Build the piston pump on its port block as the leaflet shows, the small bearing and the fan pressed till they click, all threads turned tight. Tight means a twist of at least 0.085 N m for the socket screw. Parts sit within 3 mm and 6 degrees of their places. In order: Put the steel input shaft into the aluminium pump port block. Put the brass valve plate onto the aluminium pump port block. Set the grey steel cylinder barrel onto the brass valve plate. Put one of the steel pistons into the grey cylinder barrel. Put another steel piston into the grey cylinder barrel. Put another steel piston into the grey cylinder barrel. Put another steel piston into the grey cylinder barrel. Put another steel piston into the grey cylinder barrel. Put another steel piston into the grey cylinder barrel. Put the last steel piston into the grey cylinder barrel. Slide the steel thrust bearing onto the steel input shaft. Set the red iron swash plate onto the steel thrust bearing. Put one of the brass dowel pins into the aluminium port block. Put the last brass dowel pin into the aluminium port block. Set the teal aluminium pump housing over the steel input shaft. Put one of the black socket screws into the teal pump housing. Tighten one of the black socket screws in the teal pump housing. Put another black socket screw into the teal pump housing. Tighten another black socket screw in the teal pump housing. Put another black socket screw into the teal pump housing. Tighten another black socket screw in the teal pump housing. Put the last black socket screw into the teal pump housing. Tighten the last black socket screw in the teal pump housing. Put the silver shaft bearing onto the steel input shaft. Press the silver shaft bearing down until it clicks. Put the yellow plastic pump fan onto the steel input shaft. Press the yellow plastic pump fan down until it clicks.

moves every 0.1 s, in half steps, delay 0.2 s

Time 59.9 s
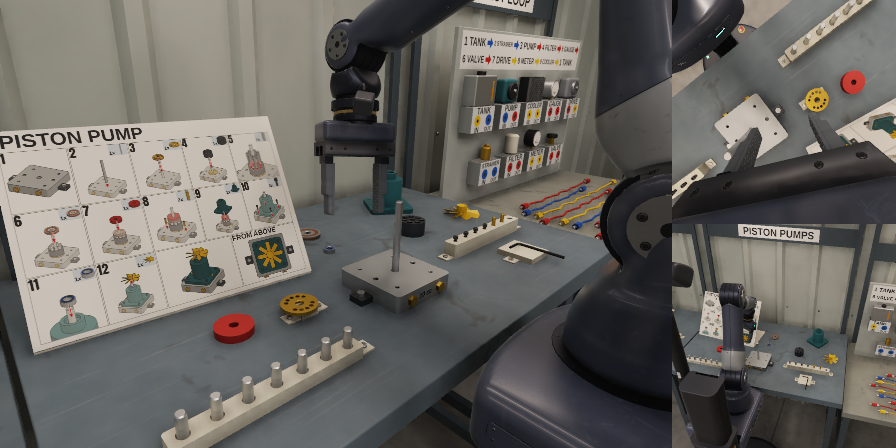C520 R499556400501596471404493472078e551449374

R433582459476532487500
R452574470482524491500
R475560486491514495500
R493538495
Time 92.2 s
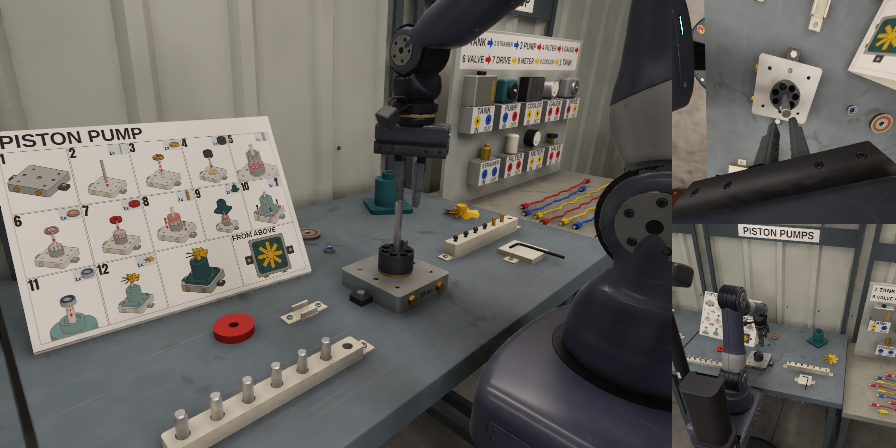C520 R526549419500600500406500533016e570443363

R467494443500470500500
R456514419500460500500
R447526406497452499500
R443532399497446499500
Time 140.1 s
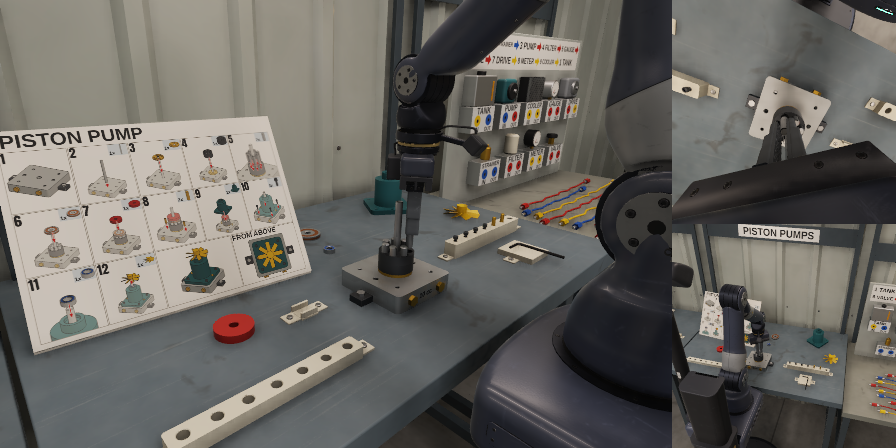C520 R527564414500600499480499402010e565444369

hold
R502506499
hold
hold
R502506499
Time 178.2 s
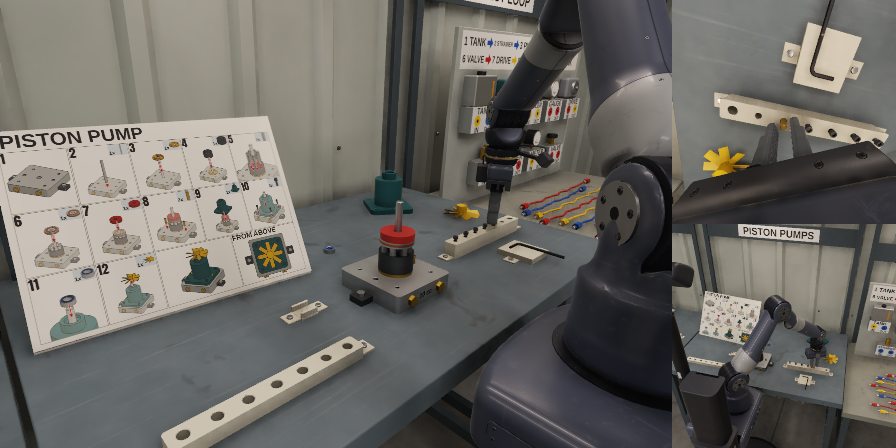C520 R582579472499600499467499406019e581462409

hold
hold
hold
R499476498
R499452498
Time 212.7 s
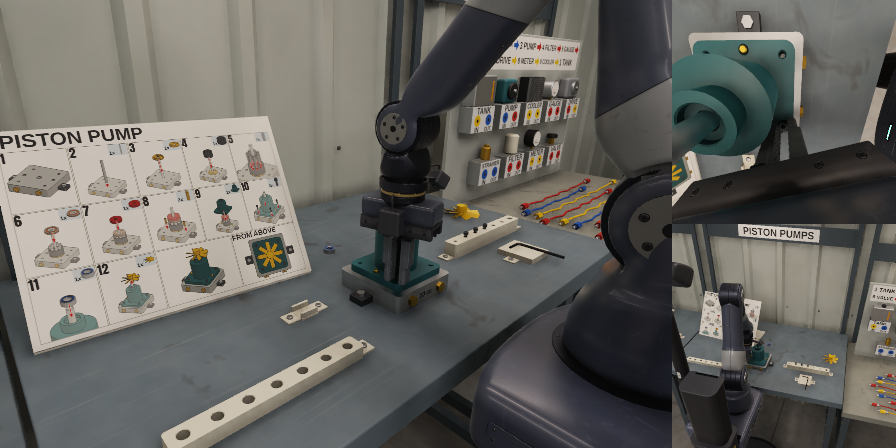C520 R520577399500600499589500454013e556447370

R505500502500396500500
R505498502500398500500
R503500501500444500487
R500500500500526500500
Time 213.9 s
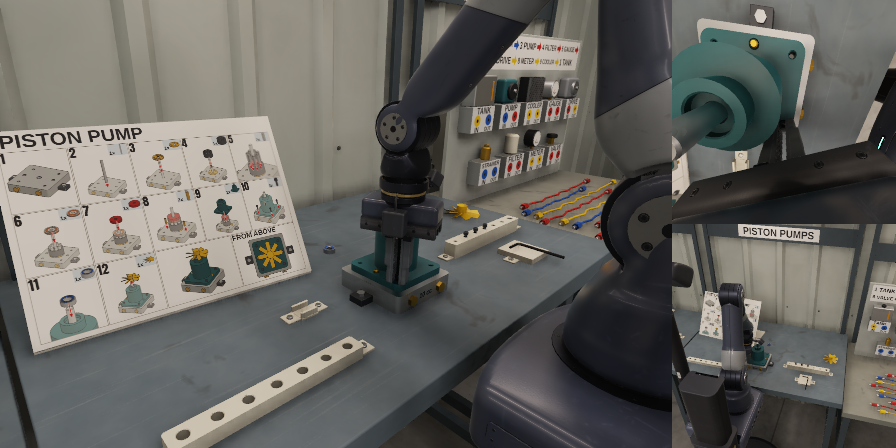C520 R520577399500600499586500449008e555447370

R503494501
hold
R503494501500500500500
hold
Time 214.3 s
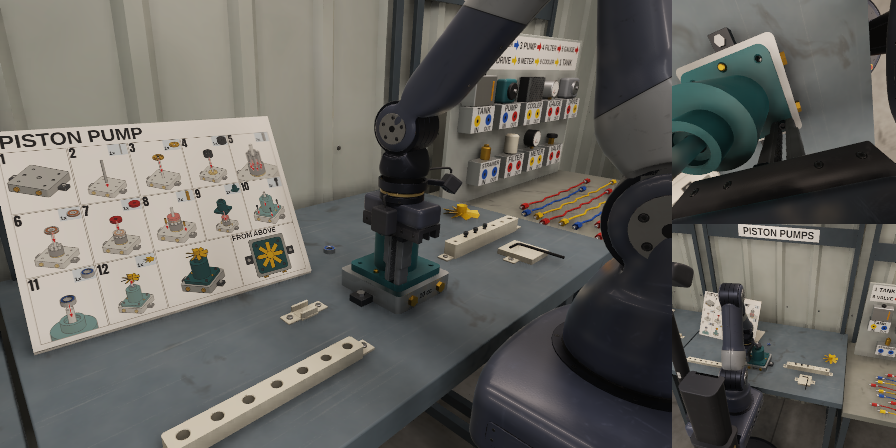C520 R520577399500600499562500422008e555447370

hold
R503496501
R503498501500492500510
R504498498500456500505
R504498498502418499500
R505500497502400499500
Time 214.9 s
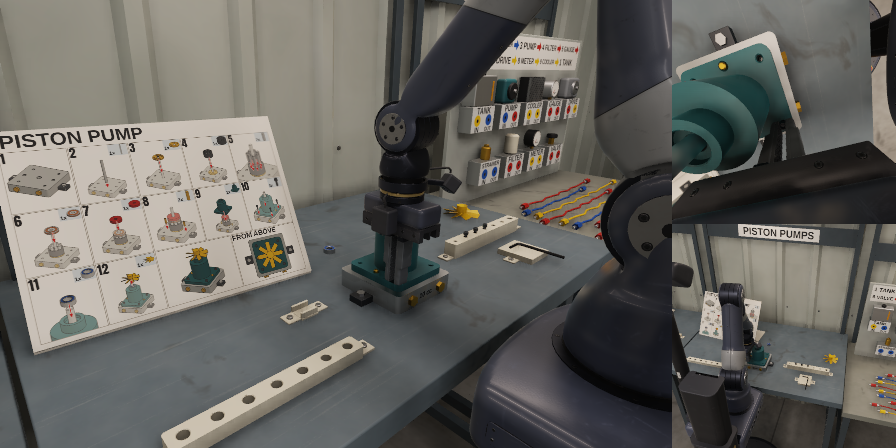C520 R520577399500600499567499426013e555447371

R506500499500398500500
R506500499498396501500
R504500500500396500500
R505500502500398500500
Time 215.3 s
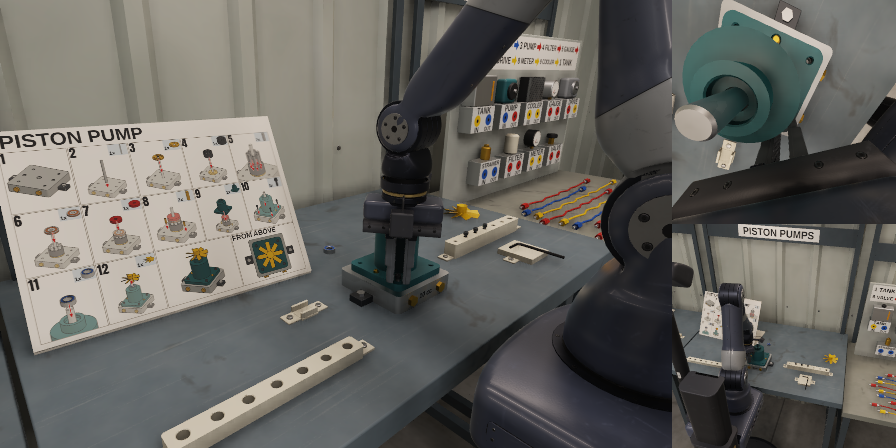C520 R521577398500600499600500491013e556447370

R505498502500412500487
R503498501500484500500
R499500498500560500500
R497500499500596500500
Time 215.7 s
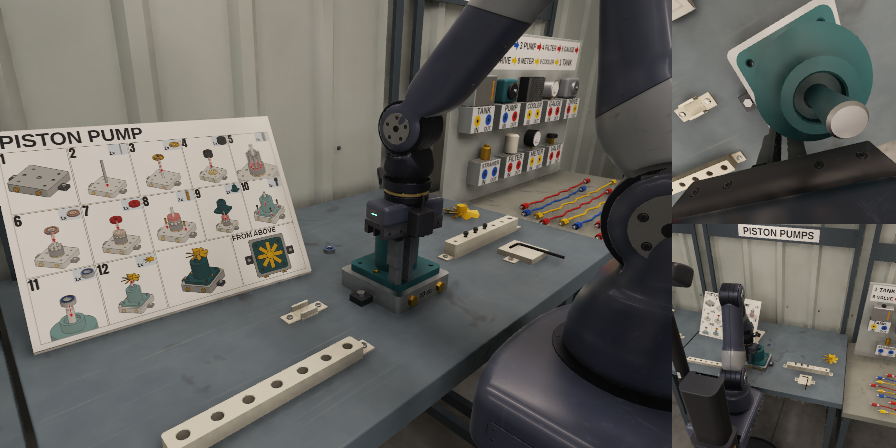C520 R521577399500600499585500553009e556447370

R497500499500604500500
R498498501500604500500
R498498501500602500500
R499498503500602500500
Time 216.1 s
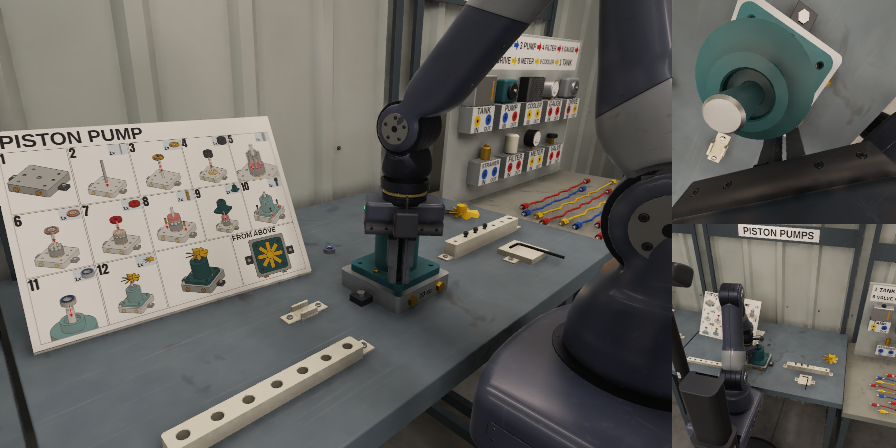C520 R520577398500600499597500476008e556447370

R499498503500588500510
R501498502500516500505
R504498498500438500500
R505500497500404500500
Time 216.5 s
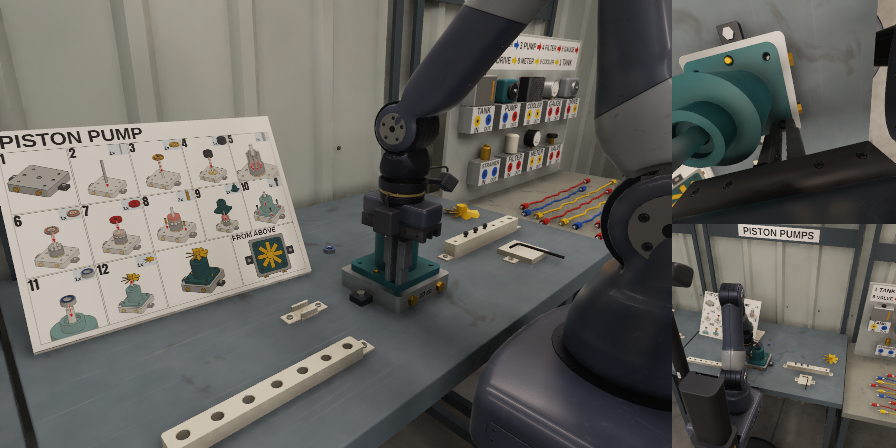C520 R520577399500600499570500429014e555447370

R505500497500398500500
R504500500500398500500
R504500500500398500500
R505500502500398500500
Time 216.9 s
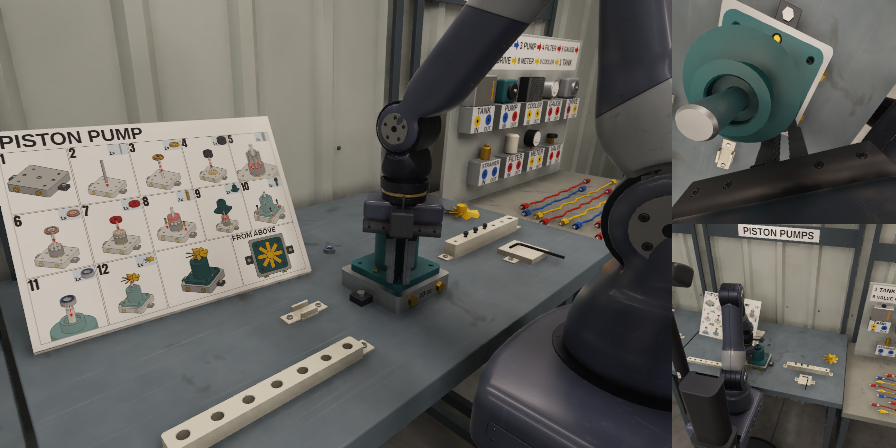C520 R521577398500600499600500491013e556447370

R505498502500412500486
R503498501500484500500
R499500498500560500500
R497500499500596500500
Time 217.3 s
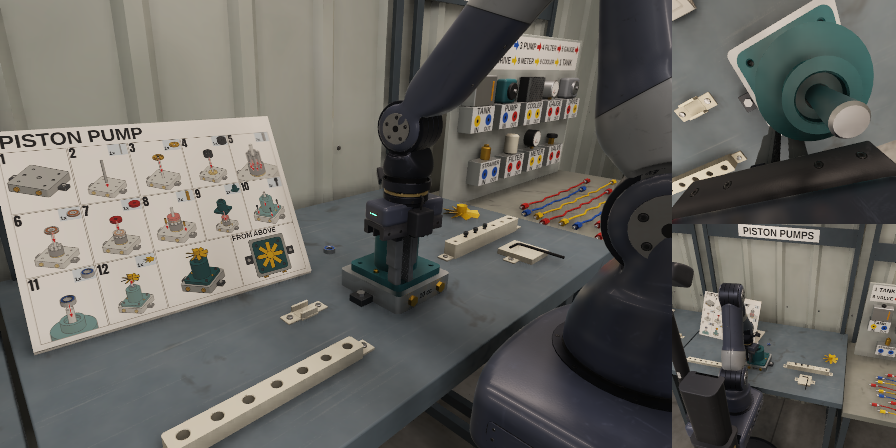C520 R521577399501600499585500553009e556447370

R497500499500604500500
R498500501500604500500
R498500501500604500500
R499500503500604500500
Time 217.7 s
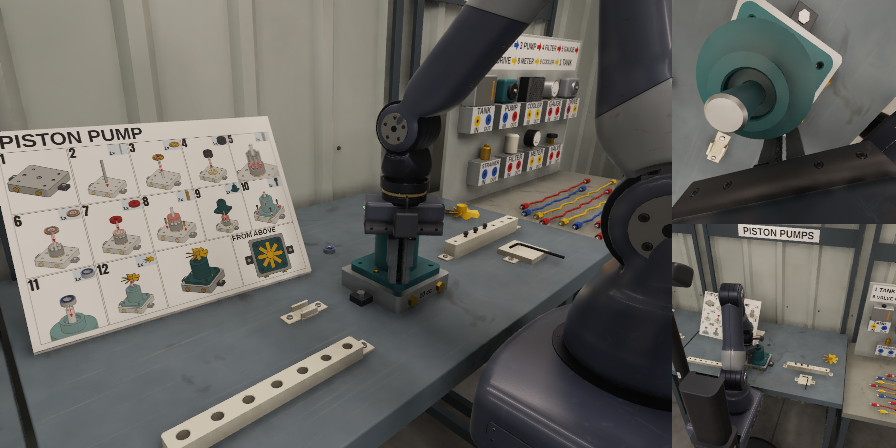C520 R520577398500600499597500476008e556447370

R499500503500588500510
R501500502500516500505
R504498498500440500500
R505498497500404500500
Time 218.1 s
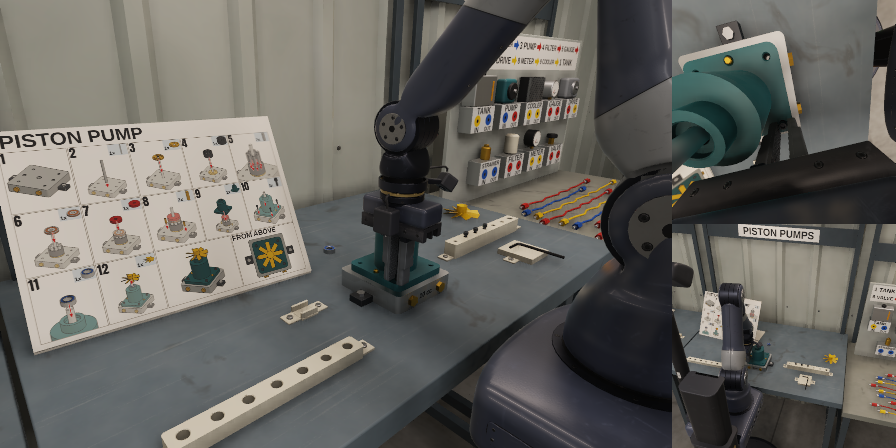C520 R520577399500600499570499429018e555447370

R505500497500396500500
R504500500501398502500
R504498500501398502500
R505498502500398500500
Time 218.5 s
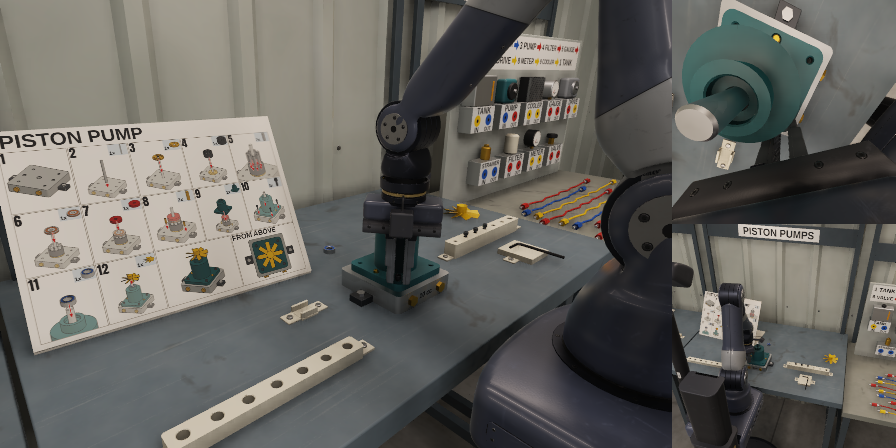C520 R521577398500600499600500501013e556447370

R505500502500410500487
R501500502500484500500
R499500498500560500500
R497500499500596500500
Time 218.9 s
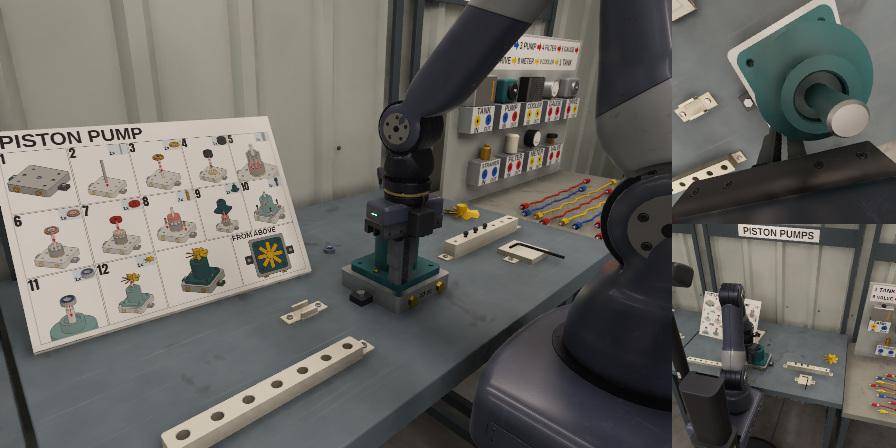C520 R521577399500600499585500553009e556446370

R498500501500604500500
R498500501500604500500
R498498501500602500500
R499498503500602500500
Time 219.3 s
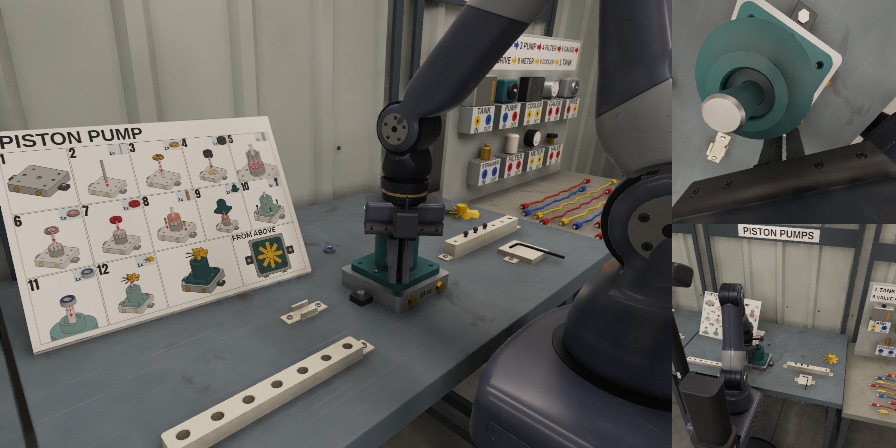C520 R520577398500600499599500485008e556447370

R499498503500590500510
R501498502500516500505
R504500498500440500500
R505500497500404500500
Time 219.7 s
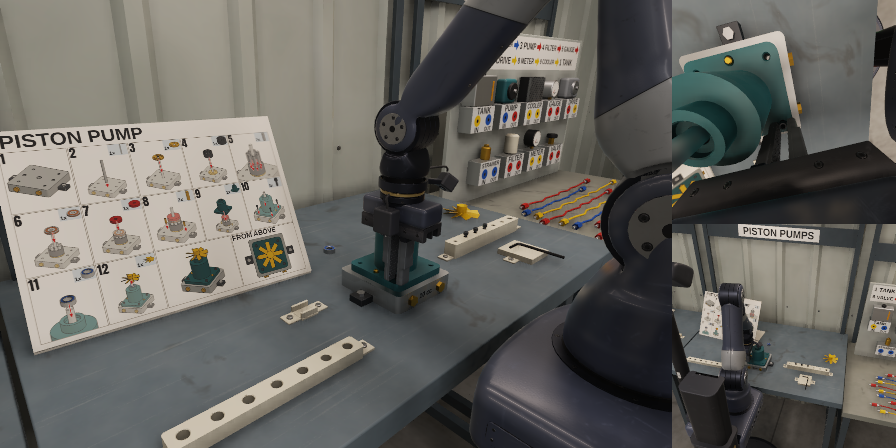C520 R520577399500600499570500428017e555447370

R505500497500398500500
R504498500500398500500
R505498502500396500500
R505500502500396500500
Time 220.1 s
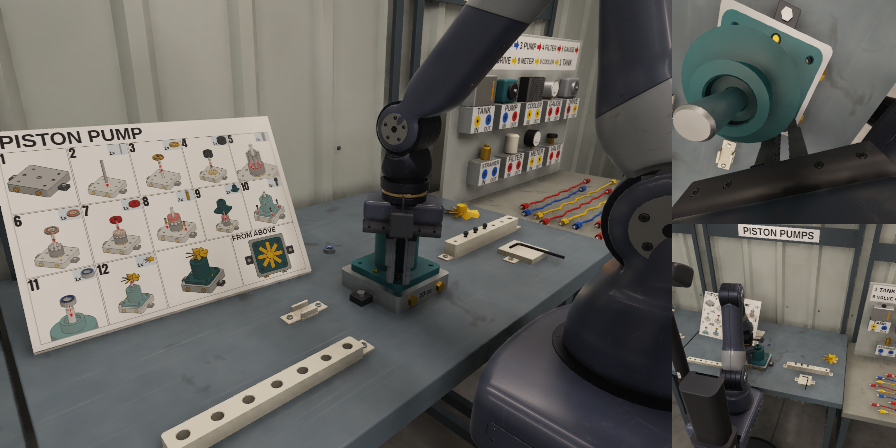C520 R521577398500600499600500490013e556447370

R504500500500412500487
R502500499500484500500
R500498500500560500500
R497500499500596500500
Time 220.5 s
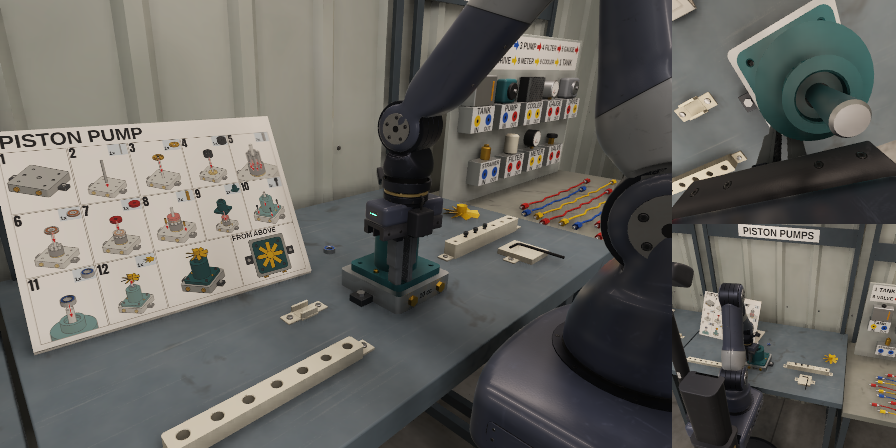C520 R521577399500600499585500553009e556447370

R498498501500604500500
R498498501500606500500
R498498501500602500500
R499498503500602500500
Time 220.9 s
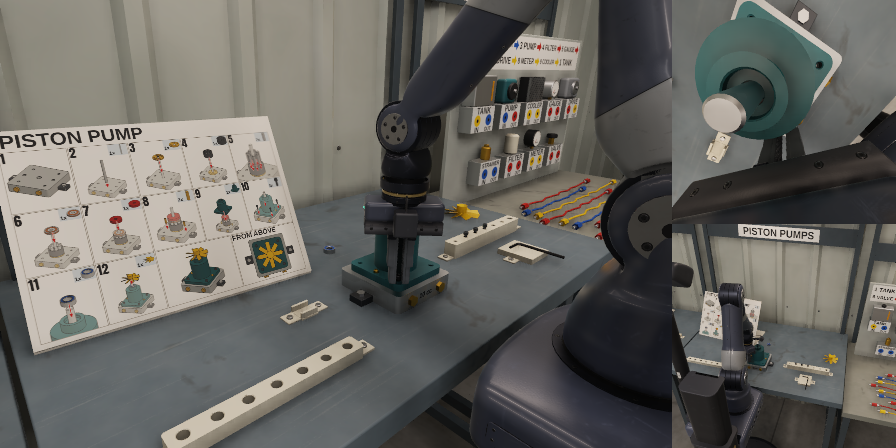C520 R520577398500600499599500486009e556447370

R499498503500596500500
R501498502500560500500
hold
hold
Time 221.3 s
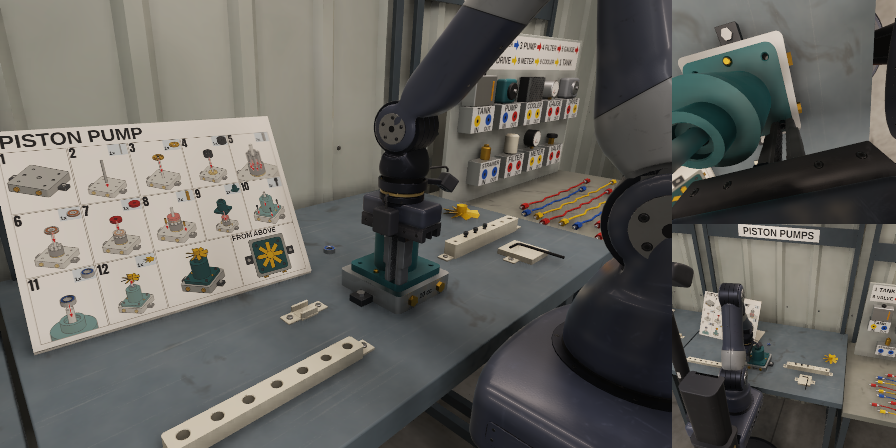C520 R520577399500600499565499424009e555447370

R503498501500500500500
R503498501500494500510
R504498498500456500505
R504498498500418500500
R504500498501400502500
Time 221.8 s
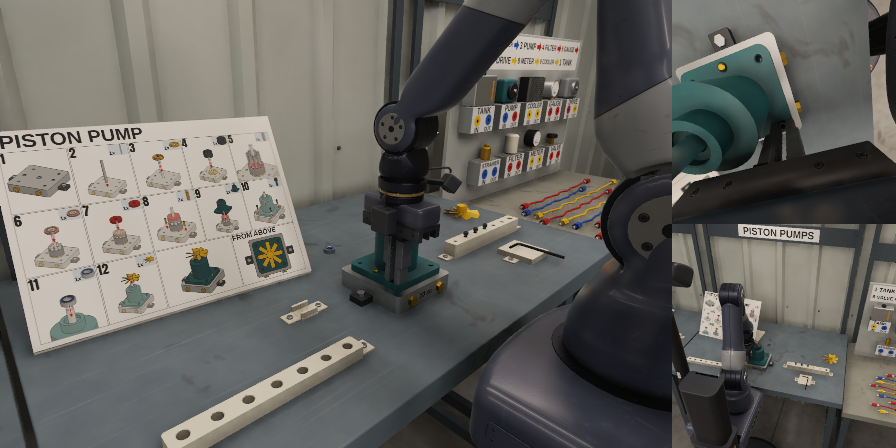C520 R520577399500600499567499426016e555447370

R504500500501396502500
R506500499500396500500
R506500499500398500500
R505500502500398500500
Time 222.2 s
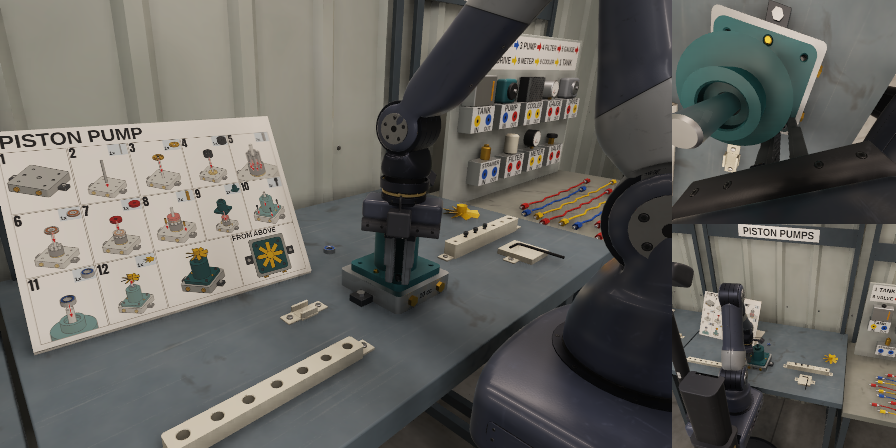C520 R520577398500600499598500481014e556447370

R504498503500412500486
R503498501500482500500
R499500498500560500500
R497500499500598500500
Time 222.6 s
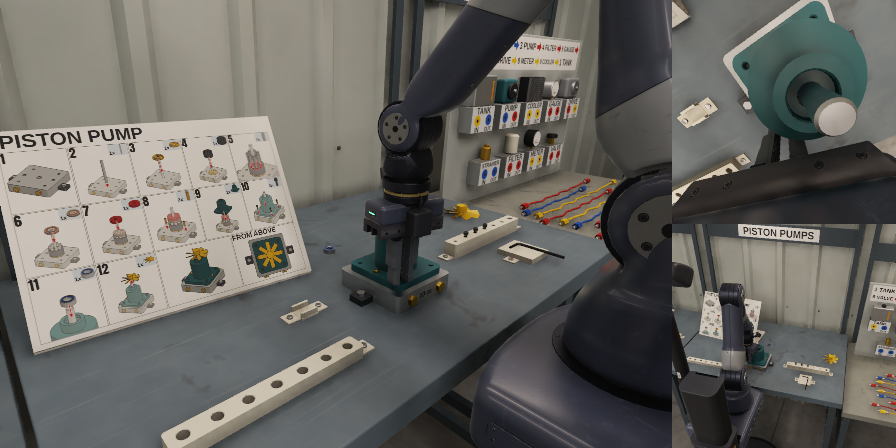C520 R521577399501600499585500552011e556447370

R497500499500604500500
R498500501500604500500
R498498501500604500500
R498498501500602500500
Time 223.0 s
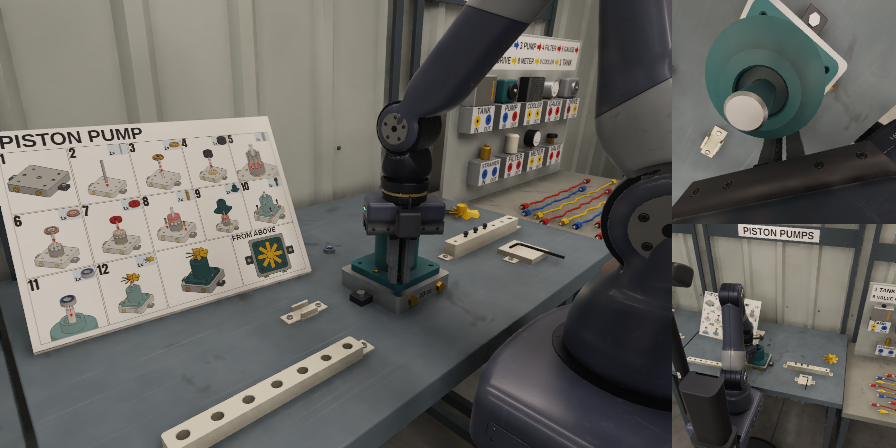C520 R520577398500600499599500486008e556447370

R499498503500590500510
R501498502500518500505
R504498498500438500500
R505500497500402500500
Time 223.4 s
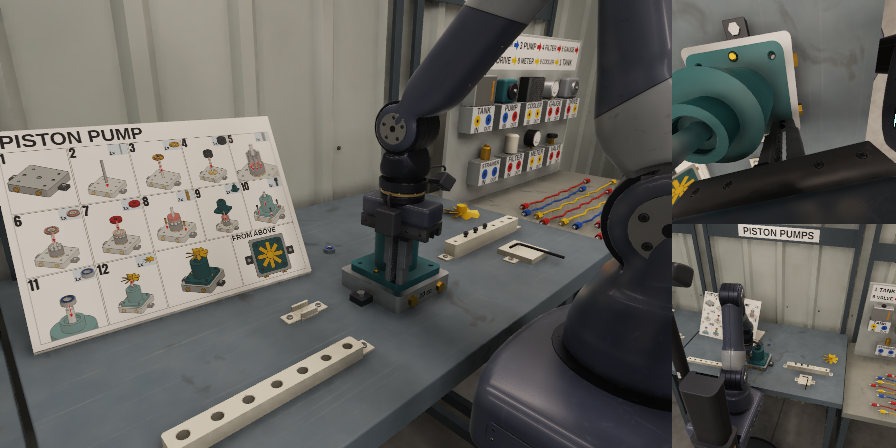C520 R520577399500600499570500428013e555447370

R505500497500398500500
R504500500500396500500
R504500500500398500500
R505500502500396500500
